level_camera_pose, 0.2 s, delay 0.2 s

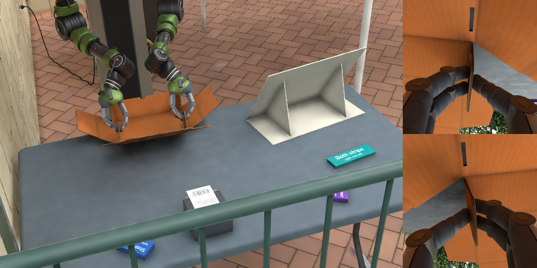R -359 1067 1611, 22 73 -65, 96 -4 28, 0, tips 0 -5 144, 12 9 146, -12 9 147. L -121 1067 1671, 12 72 -68, 98 4 21, 0, tips 0 7 144, 12 -7 145, -12 -6 146. Base. Camera 1876, -3 57 82, 100 5 0
R410767653522573435596496528000t500500500i500500500m500500500 L470767668512572432598504521000t500500500i500500500m500500500 B500500500

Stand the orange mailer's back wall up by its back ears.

R408770658518586452596496527000t500509496i500489495m500489494 L468770673507586449598504522000t500491496i500507497m500510496
